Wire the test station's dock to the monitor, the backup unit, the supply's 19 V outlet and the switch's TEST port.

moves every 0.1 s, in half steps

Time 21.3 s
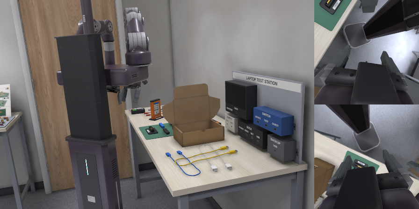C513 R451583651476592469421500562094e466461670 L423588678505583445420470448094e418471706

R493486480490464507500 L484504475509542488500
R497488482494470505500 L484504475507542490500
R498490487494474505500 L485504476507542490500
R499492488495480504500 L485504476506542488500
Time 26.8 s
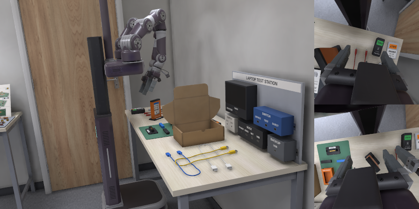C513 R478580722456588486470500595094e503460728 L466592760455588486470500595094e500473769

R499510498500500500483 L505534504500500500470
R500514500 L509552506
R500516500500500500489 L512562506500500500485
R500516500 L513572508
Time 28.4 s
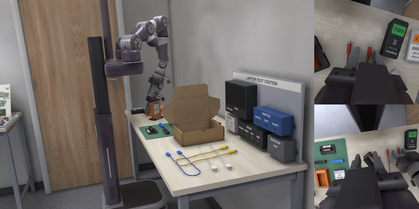C513 R479590723455588486470500595038e506470732 L470631763455588486470500595043e506511772

L499506498500500500500
L499504498
hold
hold
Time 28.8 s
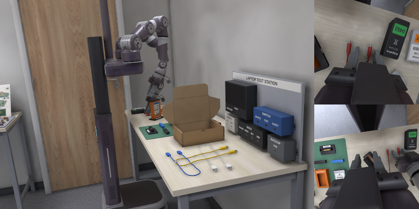C513 R479590723456588486470500595038e506470732 L470632763455588486469500595043e506512772

L499502498500500500460
L499504498500500500460
L499504498499500498460
L497504500499500498489
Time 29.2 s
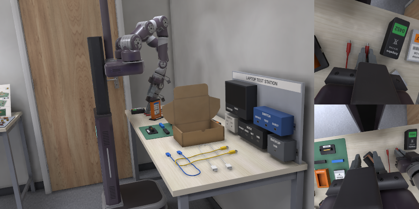C513 R479590724456588486470500595038e506470732 L470632763455588485469500595010e506512772

hold
hold
hold
hold
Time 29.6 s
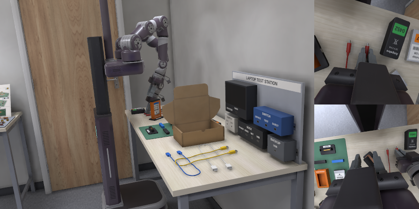C513 R479590723456588486470500595038e506470732 L470632763455588485469500595010e506512772

R497498500
hold
L499502498
L499500498
R496504508 L497490502500498500500
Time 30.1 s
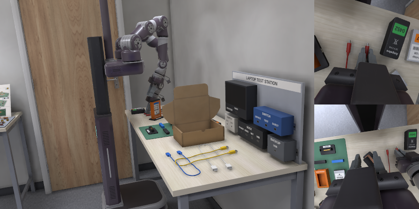C513 R479590724456588486470500595038e506470732 L471631763455588485469500595010e506512772

R490512523 L495474506500492500500
R483522538 L492460513500486500500
R479530551 L490456520500480500500
R480538560 L488464527501474502500
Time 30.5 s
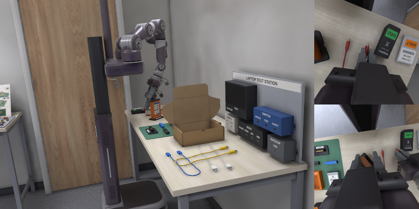C513 R476595731456588485470500595038e501475738 L470625766458589481460501592010e504505779

R483546563 L487478532501470502500
R487552560 L488488534500468500500
R494552552 L488492534500466500500
R499550541 L489492536501466502500
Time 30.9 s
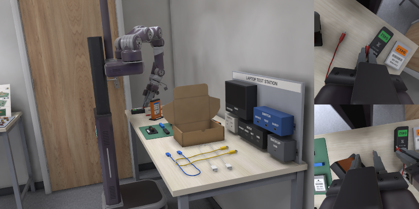C513 R473607745455588485469501595038e496486744 L467621775464588470437501577010e499502796

R503546530 L490494533501468502500
R506538521 L489494528501472502500
R505530514 L492494526501474502500
R502520509 L494494522500478500500
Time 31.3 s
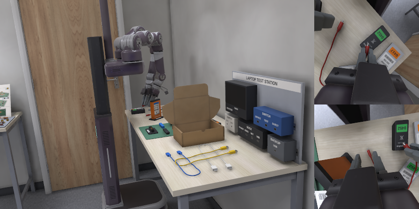C513 R474614750455588485470500595038e495495746 L465620782471588463422500562010e491501810

L493496518500482500500
L495496514502486499500
L496496511503488500500
L498498507501492502500
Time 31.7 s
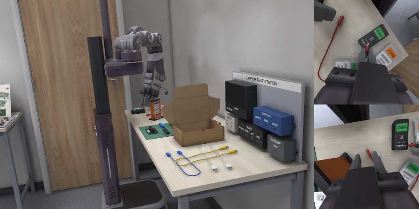C513 R474615750455588486470500595038e495496746 L464620786475588461416500554010e486500816

hold
hold
hold
hold
R497512500500490500500
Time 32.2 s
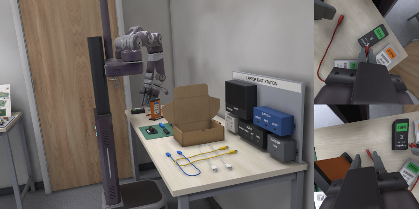C513 R474615750455588486470500595038e495496746 L464620786475588460415500553010e486500816

R494528502500478500500
R494544505500474500500 L499498498
R494552505500476500500
R496548501500484500500
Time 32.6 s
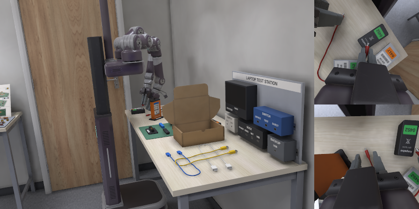C513 R473624751458588478454500589038e491506748 L464620786475588460415500553010e486500816

R496540498
R499526498502498499500
R500514497
R499508498
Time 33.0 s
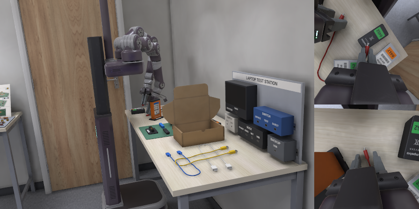C513 R473630751459588476451500587038e490512747 L464620786475588460415500553010e486500816

R499508498
R499508498
R499508498
hold
